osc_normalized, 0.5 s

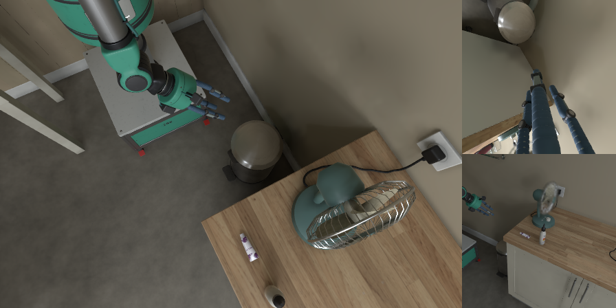R 589 172 840, 28 61 -74, -93 35 -6, 50. Camera 961 12 1676, -25 14 -96, 46 89 1

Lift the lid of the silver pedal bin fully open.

[0.013, -0.112, -0.754, -0.154, -0.333, 0.424, 0.22]
